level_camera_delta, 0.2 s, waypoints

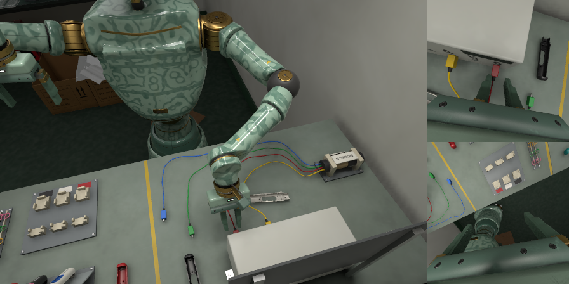R -478 431 503, 0 100 0, -100 0 -3, 110. L 25 735 288, 9 90 -42, -97 -2 -25, 27. Base. Camera 1614, -3 78 63, 100 4 0

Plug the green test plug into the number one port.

R499500500 L459496514501499500500 B500500500
